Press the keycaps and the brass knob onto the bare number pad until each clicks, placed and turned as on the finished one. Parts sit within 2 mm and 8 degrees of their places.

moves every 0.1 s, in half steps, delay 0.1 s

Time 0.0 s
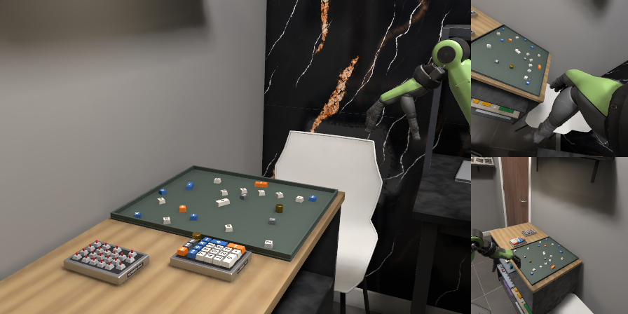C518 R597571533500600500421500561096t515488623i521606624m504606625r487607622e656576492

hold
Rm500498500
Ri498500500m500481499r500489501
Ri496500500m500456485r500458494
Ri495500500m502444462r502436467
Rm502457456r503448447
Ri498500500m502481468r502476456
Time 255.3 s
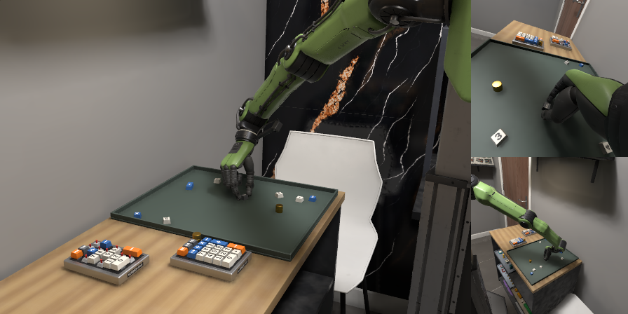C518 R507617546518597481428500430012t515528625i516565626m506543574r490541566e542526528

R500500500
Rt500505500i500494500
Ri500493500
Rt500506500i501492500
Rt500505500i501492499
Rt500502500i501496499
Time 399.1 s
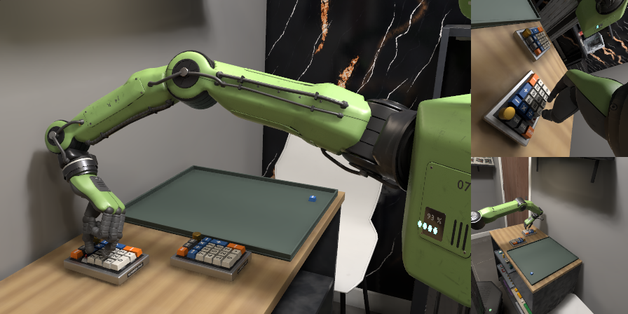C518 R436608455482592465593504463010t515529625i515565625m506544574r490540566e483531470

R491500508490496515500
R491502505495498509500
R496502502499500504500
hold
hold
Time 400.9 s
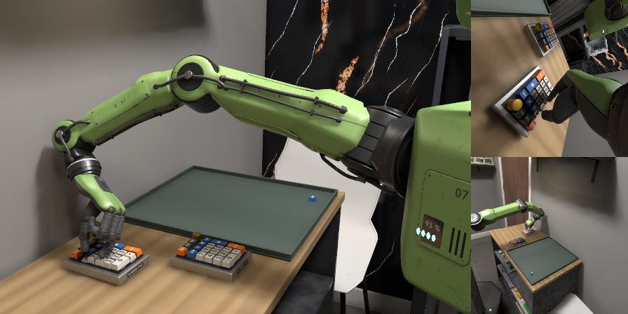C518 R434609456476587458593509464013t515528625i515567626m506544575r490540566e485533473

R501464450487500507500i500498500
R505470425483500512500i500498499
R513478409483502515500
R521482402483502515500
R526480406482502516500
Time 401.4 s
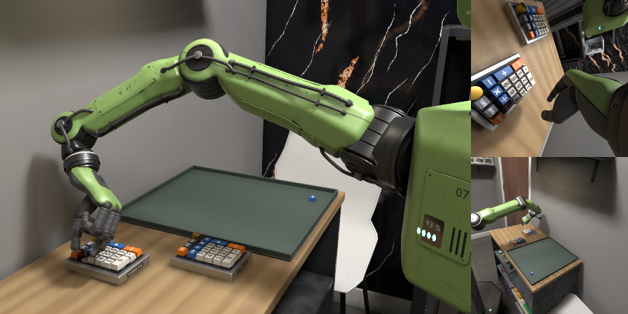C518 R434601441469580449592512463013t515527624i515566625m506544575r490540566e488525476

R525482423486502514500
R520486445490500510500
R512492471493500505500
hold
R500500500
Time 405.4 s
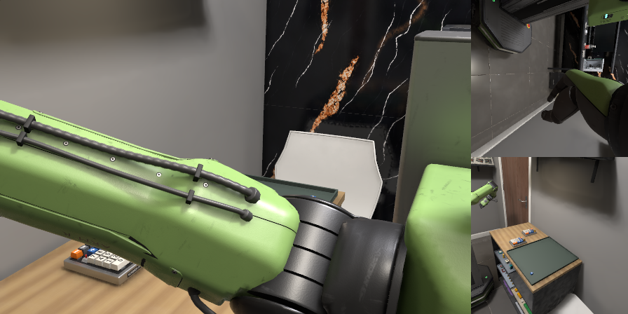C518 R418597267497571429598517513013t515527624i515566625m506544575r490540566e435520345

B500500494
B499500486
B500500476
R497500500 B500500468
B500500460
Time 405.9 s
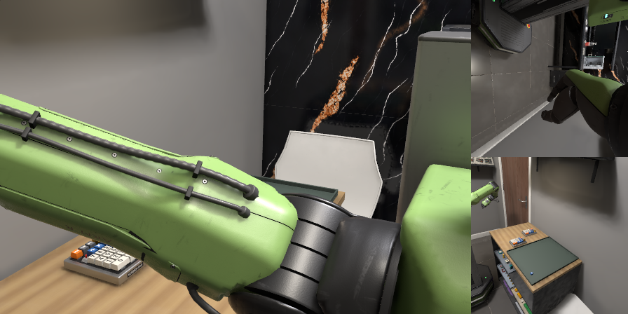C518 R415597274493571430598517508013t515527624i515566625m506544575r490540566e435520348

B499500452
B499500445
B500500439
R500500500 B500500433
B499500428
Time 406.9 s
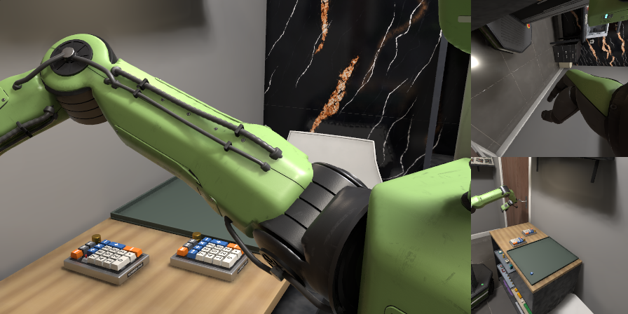C518 R403597349461571441591517461013t515527624i515566625m506544575r490540566e454520403

B499500416
B500500417
B500500419
B499500422
B499500426
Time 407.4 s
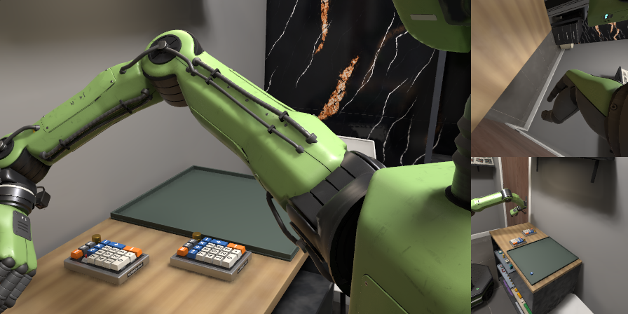C518 R414597396445571455575517436013t515527624i515566625m506544575r490540566e479521432

B499500431
B500500437
B500500443
B500500450
B499500458
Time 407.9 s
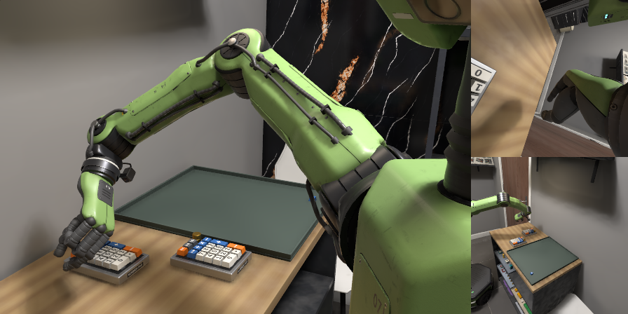C518 R433597429436571469558517420013t515527624i515566625m506544575r490540566e506521449

B499500466
R500500497 B500500474
B500500483
R498500496 B500500492
hold
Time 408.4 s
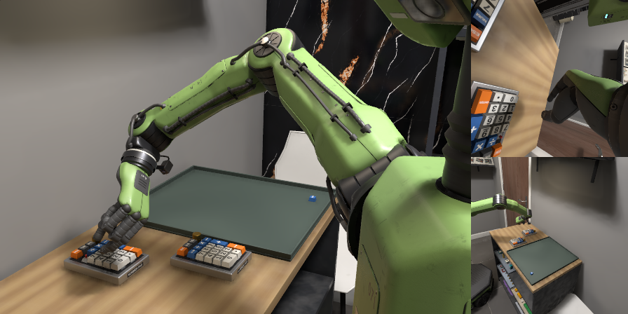C518 R443597441433571476549517415013t515527624i515566625m506544575r490540566e520521455

hold
hold
hold
B500500498
B500500490
B500500475
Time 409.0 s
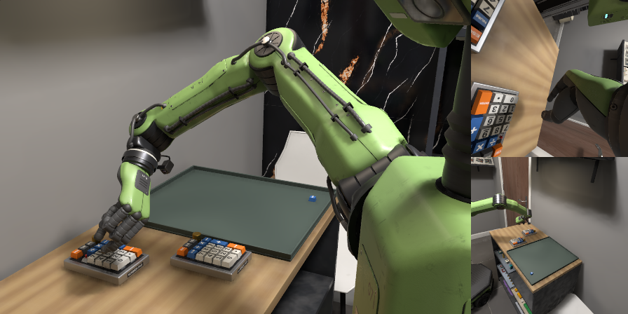C518 R443597441433571476549517415013t515527624i515566625m506544575r490540566e520520455

R502500501 B500500459
B500500446
R503500502 B500500436
B500500430
B500500427
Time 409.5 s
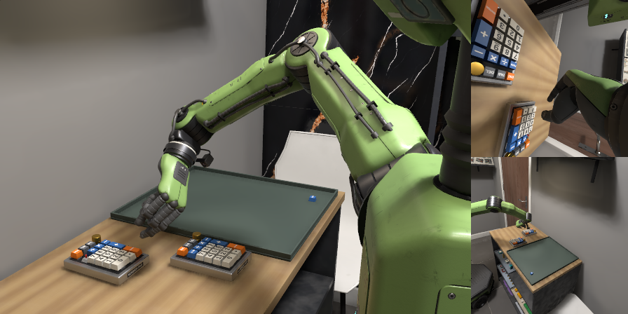C518 R461597458430571487535517408013t515527624i515566625m506544575r490540566e539520460

B500500428
B500500433
B500500442
B500500454
B500500467
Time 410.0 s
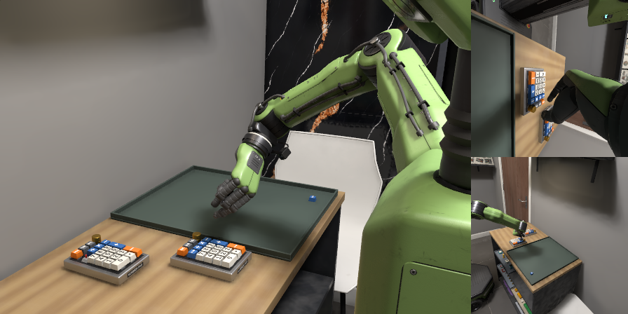C518 R495597479429570504511517402013t515527624i515566625m506544575r490540566e571521461

B500500483
R497498498
hold
hold
hold
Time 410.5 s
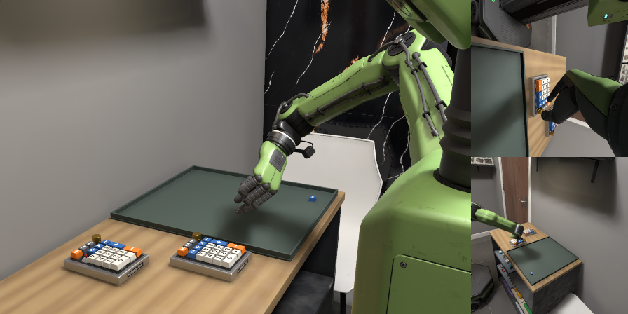C518 R504597483430571509505517402013t515527624i515566625m506544575r490540566e579520461

R500500500
hold
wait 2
R500496500
R500486500e500486500
R500470500e500470500
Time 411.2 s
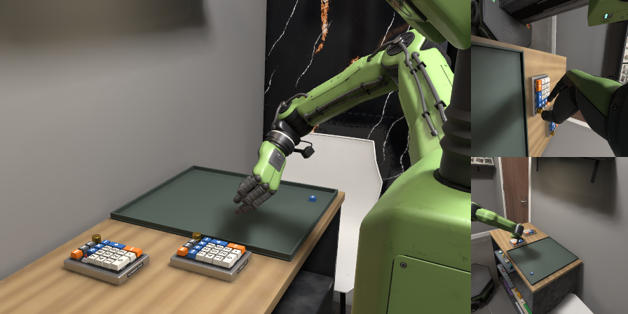C518 R504597483430571509505517402013t515527624i515566625m506544575r490540566e578520461

R501456498e500458500
R501448498e500454500
R500444500e501450498
R500446500e501452498
R501454498e500454500
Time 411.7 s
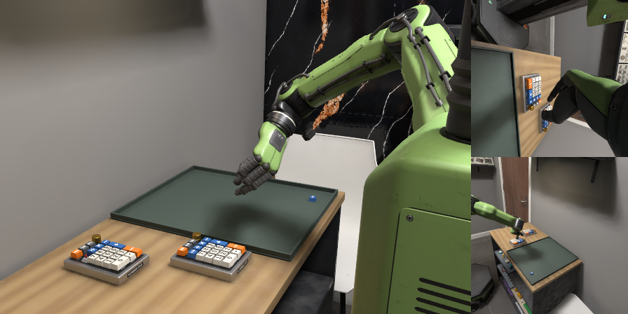C518 R504585483430571509505517402013t515527624i515566625m506544575r490540566e579509460

R501456498e500456500
R501456498e500456500
R501452498e500454500
R500452497e500454500
R501454498e500454500
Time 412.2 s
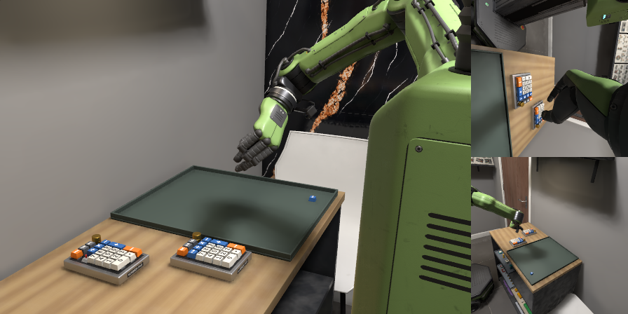C518 R504573483430571508505517402013t515527624i515566625m506544575r490540566e579497460

R501460498e500458500
R500474500e499468502
Re498484499
R500498500
hold
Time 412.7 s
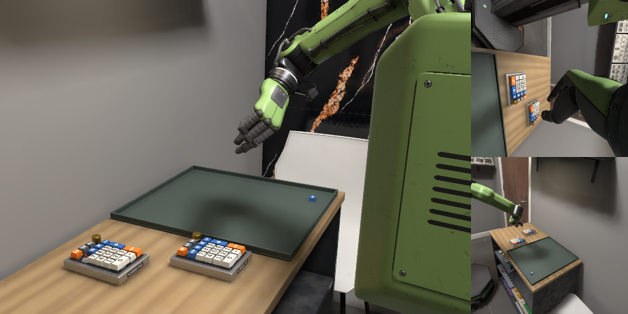C518 R504564483430571509505517402013t515527624i515566625m506544575r490540566e578488461

hold
hold
R502504507499508502500
R505512517496518505500
R509520525494528508500
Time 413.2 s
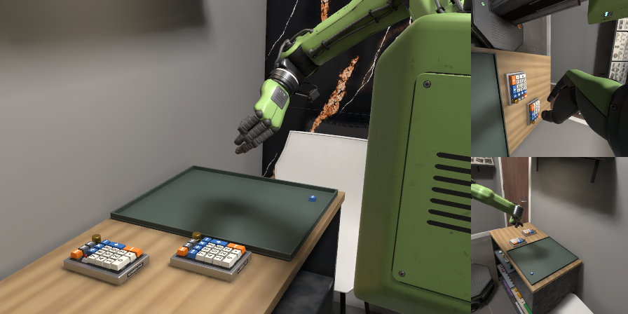C518 R504565484430570511501517401013t515527624i515566625m506544575r490540566e579488461

R512524530493534509500
R511526531493536509500
R510526533493538509500
R510526533493538509500
R511528531491538511500
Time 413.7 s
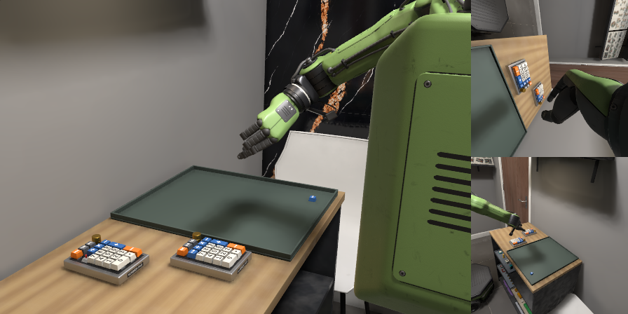C518 R507571493430566529469508405013t515527624i515566625m506544575r490540566e590498461

R509526530491536511500
R509526530491536511500
R509524530491536508500
R508524532491538508500
R508524532493538509500
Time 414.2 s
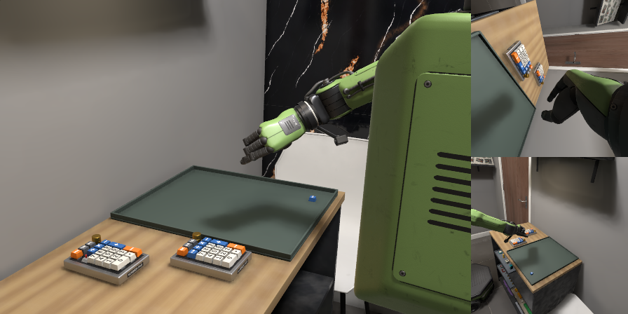C518 R510578502437563546439497421013t515527624i515566625m506544575r490540566e600511460

R509524530491538511500
R509522530491536511500
R511522531493536509500
R512522533493538509500
R512522533491538511500
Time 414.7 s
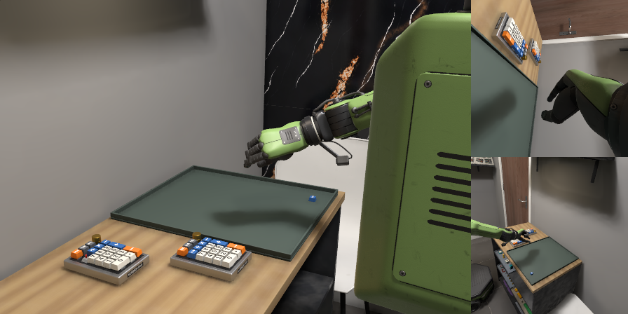C518 R513585511450562560417485447013t515527624i515566625m506544575r490540566e607523457

R514520531491536511500
R514522531490536510500
R514520531491536508500
R515520530493536509500
R517520531491538511500
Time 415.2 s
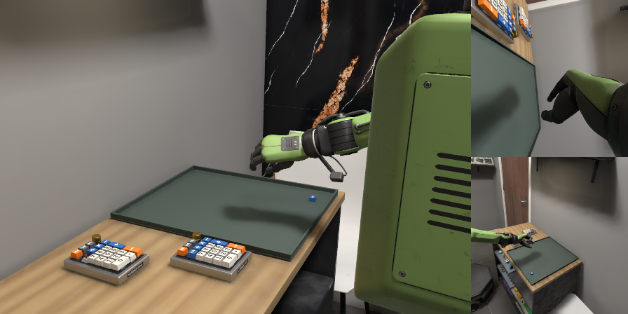C518 R518590520466564569406473479013t515527624i515566625m506544575r490540566e610535453

R518522529490538510500
R518520529490536510500
R516518528491536511500
R517518526491536511500
R517520526490536510500
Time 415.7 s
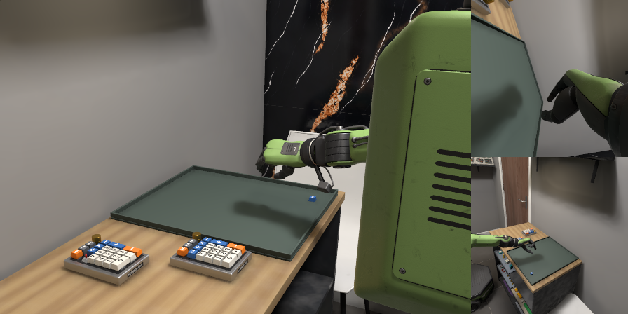C518 R523596528484568572408463514013t515527624i515566625m506544575r490540566e609547449

R517520526490538510500
R516516528491538508500
R516514525491536508500
R517512524490536510500
R517510524488536509500
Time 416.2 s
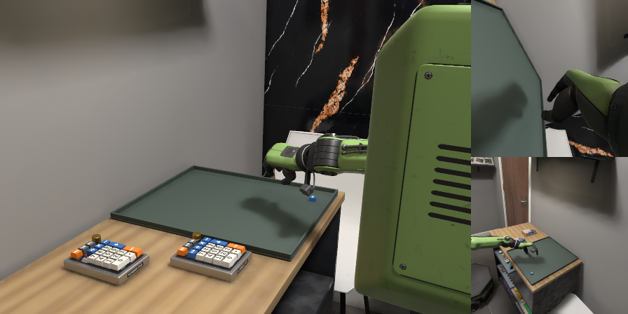C518 R529601535501575567422459547013t515527624i515566625m506544575r490540566e604558446

R517508524489536507500
R517508524489536507500
R516506522488538509500
R518504522488538509500
R520502520488536506500
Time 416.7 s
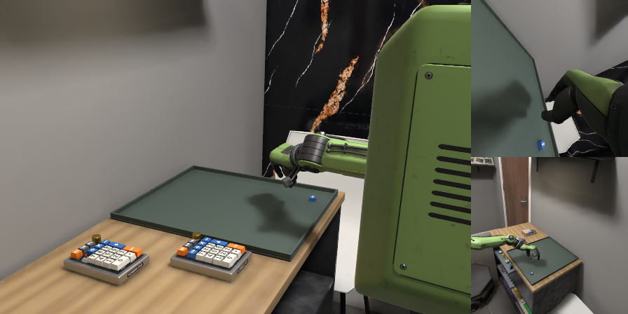C518 R534604540516582554446461574013t515527624i515566625m506544575r490540566e595565446

R521502519488536506500
R522502517487536507500
R525502517487536507500
R526502515487536507500
R526504513487536507500
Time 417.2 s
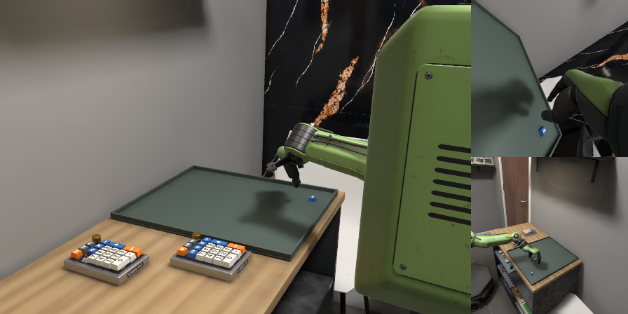C518 R540605544525590536476470592013t515527624i515566625m506544575r490540566e585567448

R527504511485536509500
R527504511485536509500
R527506508485534509500
R526510503485534509500
R527510501485534509500
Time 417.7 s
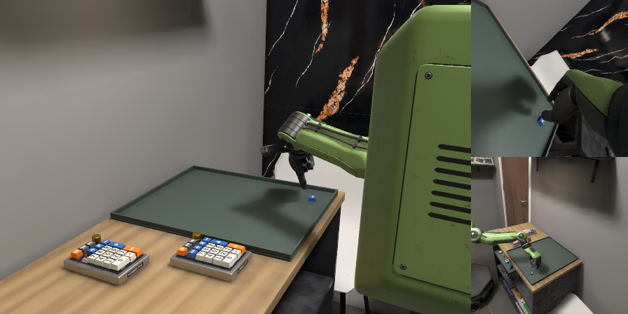C518 R547608546525596515509483598013t515527624i515566625m506544575r490540566e574564452

R527512498484534508500
R524512496483532509500
R516510492487528507500
R511508493491520505500
R507510495
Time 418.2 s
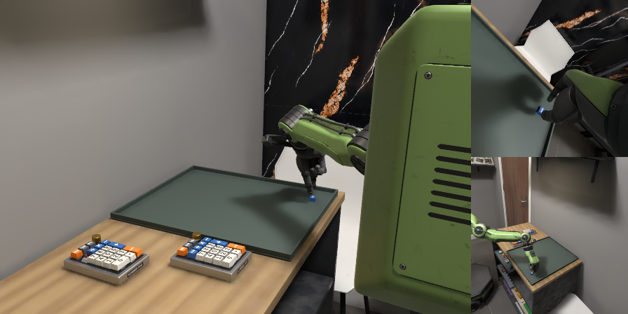C518 R552611545518598495537498593013t515527624i515566625m506544575r490540566e565558456

R502510497
R501508498500500500500
hold
hold
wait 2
R501504498
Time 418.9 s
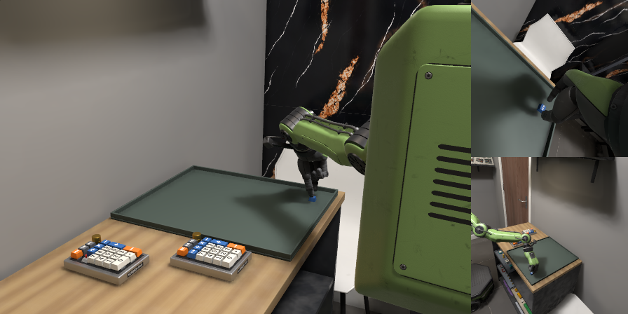C518 R553613544517598493539500592013t515527624i515566625m506544575r490540566e564558456

R500508500e500508500
hold
hold
hold
hold
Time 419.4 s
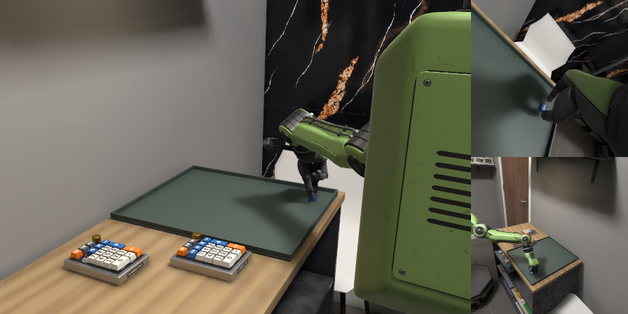C518 R553614544517598493539500592013t515527624i515566625m506544575r490540566e564559456

hold
R500504497
R500508497
R500512500
R500512500500500503500
R500510500
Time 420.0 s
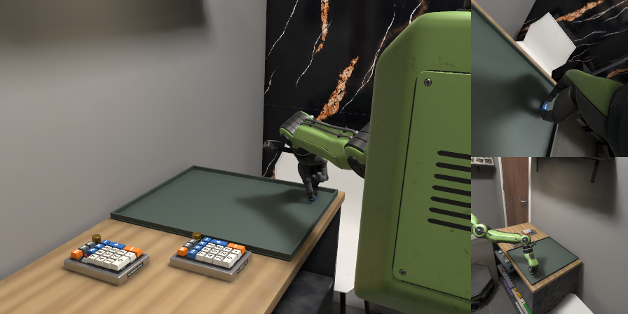C518 R553616544517598493539500592013t515527624i515566625m506544575r490540566e564559456

R500506500
hold
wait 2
Rt500505500i500496500
hold
Rt500505500i500496500
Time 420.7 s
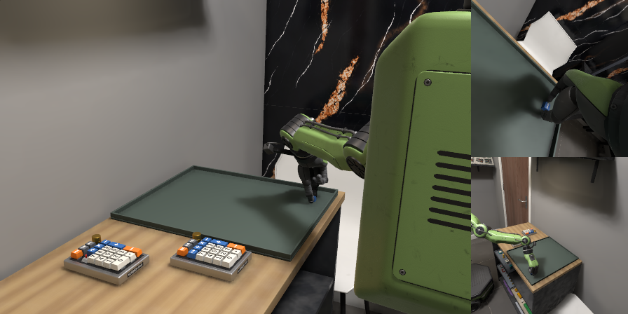C518 R553617544516598493539500592012t515528625i515566625m506544575r490540566e564559456

Rt500505500i500495500
Rt500505500
Rt500505500i501495500
Rt501504499i501497499m500500499r500500499
Rt501505498i501494498m500500497r500500497
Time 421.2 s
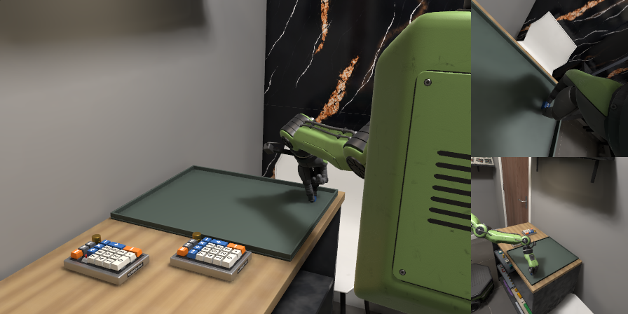C518 R553617544516598493539500592004t515534625i515561626m506544575r490540566e564559456

hold
Rt500508498i501492498m500500497r500500497
Rm500500497r500500497
hold
Rm500500497r500501497
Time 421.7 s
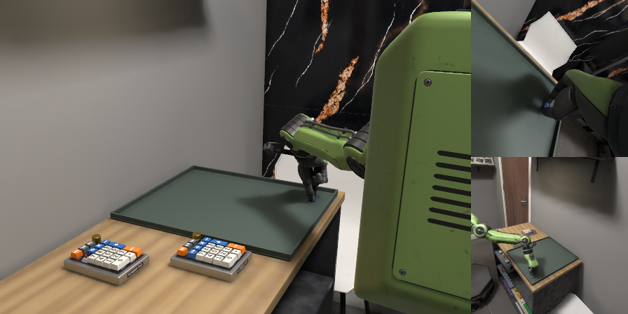C518 R553617544516598493539500592003t515534625i516560626m506544571r490540562e564559456

hold
Rt501508498m500500497
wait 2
R498494499
R498486499498500499500
R500478500500500497500
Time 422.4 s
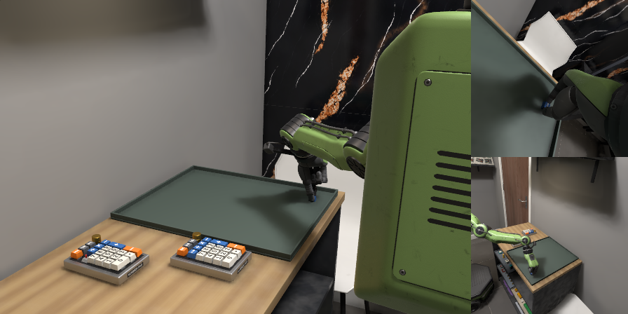C518 R553616544516598493539500592003t515535625i516560626m506544567r490541559e564559456

R500476500
R496480505508492496500
R493484509514484496500
R490486510518476494500
R485484509521472493500
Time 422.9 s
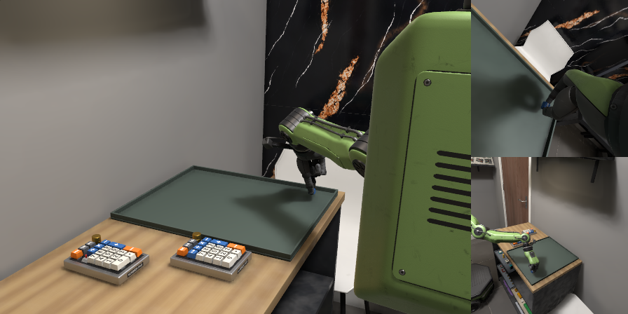C518 R552611545519598499534494594003t515535625i516560626m506544567r490541559e567561455

R483486505523468493500
R483490499522468494500
R485494496521468493500
R487496494519468495500
R488500493520466498500
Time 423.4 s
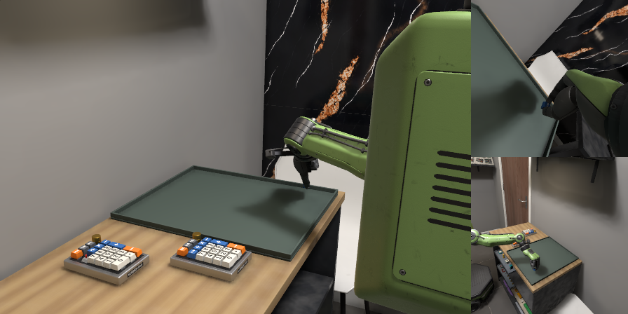C518 R549608547523594524505474596003t515535625i516560626m506544567r490541559e580566451

R489500491520466498500
R491500488515464497500
R494500485514464498500
R495500483512464497500
R496498482510462497500
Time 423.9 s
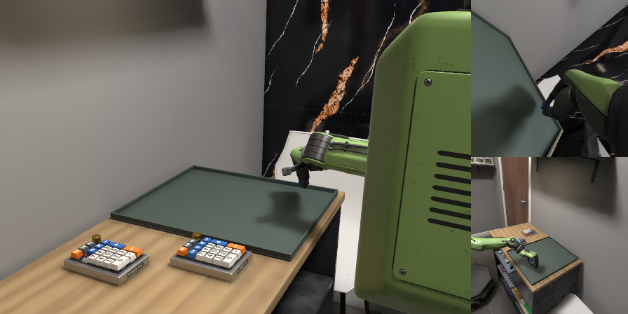C518 R546607545514588545474459588003t515535625i516560626m506544567r490541559e595564447

R495496481508462499500
R495494481507462498500
R495492481504462495500
R493488479501462496500
R493484479499460494500
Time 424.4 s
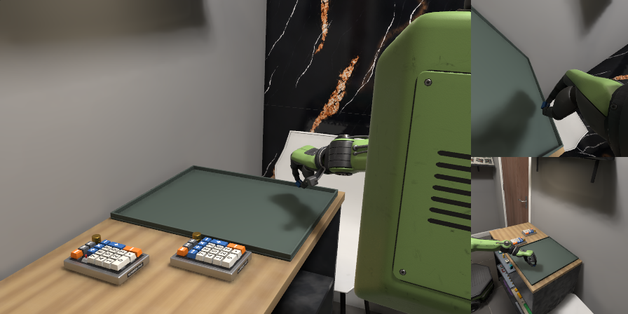C518 R544605541499584554445455570003t515535625i516560626m506544567r490541559e607553448

R492482481498460493500
R490480480498462493500
R489478481496462492500
R489476481496462492500
R489476481495462491500
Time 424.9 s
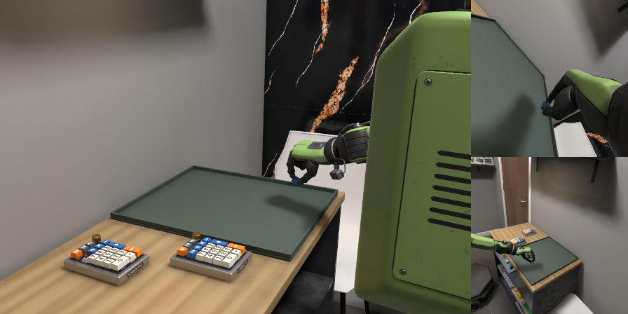C518 R541601536486585550421459546003t515535625i516560626m506544567r490541559e611537452

R488474480493464492500
R488472480493464489500
R487472477493462489500t502508498r500501499
R489470476493462489500
R489468476493464489500
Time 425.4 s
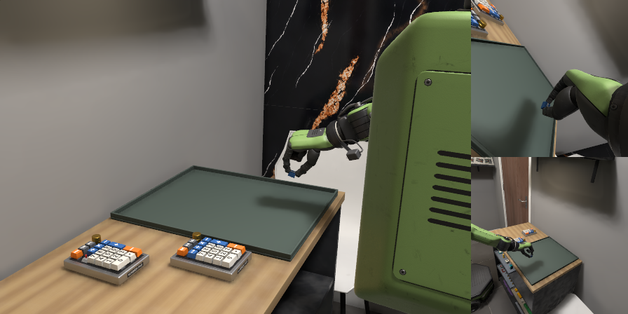C518 R537594530478589539407469518003t515535625i516560626m506544567r490541559e607523457

R489466476493464489500
R488466473493464489500
R489466471493464489500
R491470475493470489500
R495478483496478492500
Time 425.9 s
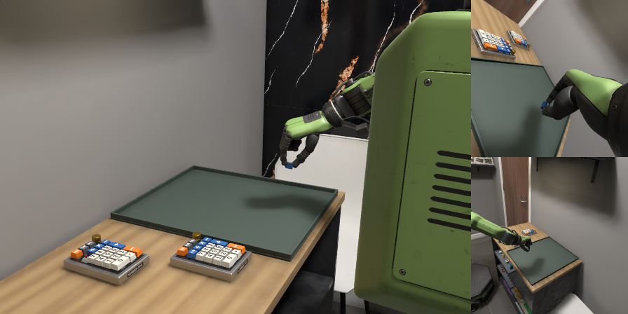C518 R534586523476593526403478488003t516535625i516560626m506544567r490542558e599511460

R497488490
R498496496498496499500
hold
hold
R500500500
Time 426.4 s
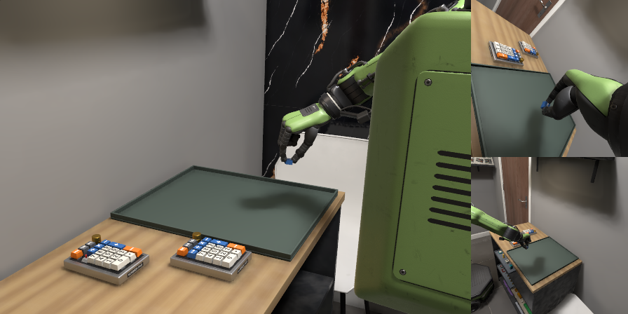C518 R533583520477595521404482478003t516535625i516560626m506544567r490542558e596508461

B500500507
B500500519
R498500499 B500500534
R496500499 B500500547
R494498498 B500500558
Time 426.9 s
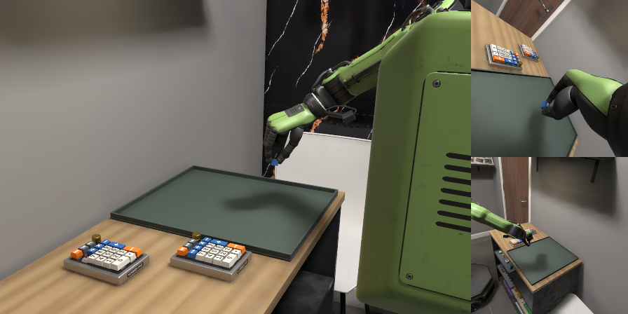C518 R521583518475595520406481472003t516535625i516560626m506544566r490542558e590508463

B500500566
B500500572
R498500499 B500500576
B500500577
B500500575
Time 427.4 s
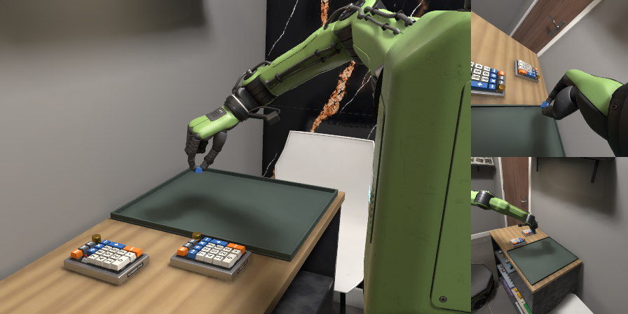C518 R476583501471595513416481449003t516535625i516560626m506544567r490542558e558508466

B500500571
B500500564
B500500554
R502500501 B500500543
B500500530
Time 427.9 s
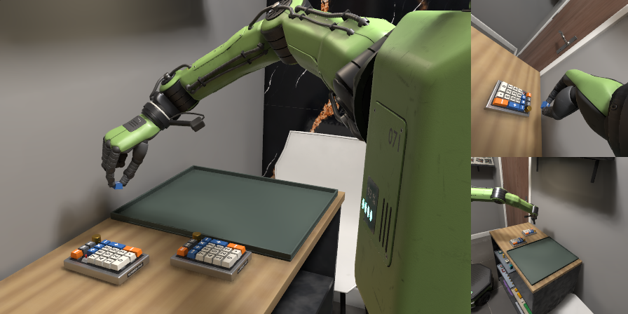C518 R439583477469595506431482430003t516535625i516560626m506544567r490542558e526508461

R503500502 B500500516
R505500504
R503500502
hold
hold
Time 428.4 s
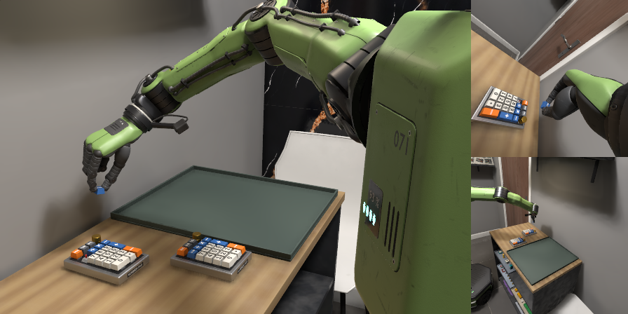C518 R434583472469595504434482428003t516535625i516560626m506544566r490542558e519508459

hold
R496492489501494496500t500508498
R490482480505488491500
R483470469506482487500
R480464461506480482500
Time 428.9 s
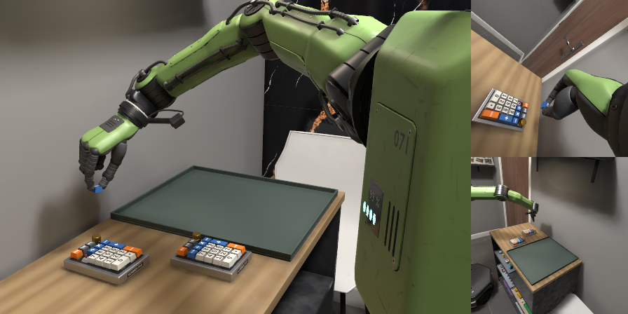C518 R433581470473596505437486424003t515535625i516560626m506544566r490542558e516505458

R481462457508478481500
R481464457508478481500
R486470463507482485500
R489478471503486490500
hold
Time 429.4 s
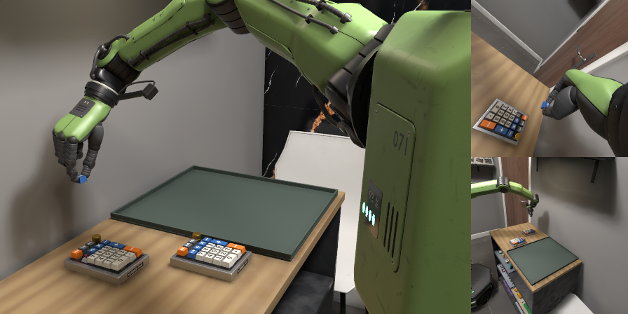C518 R429572459487599507451500413003t515535625i516560626m506544566r490542558e503495450

R498496496501498498500
hold
hold
hold
R500506500e502508501
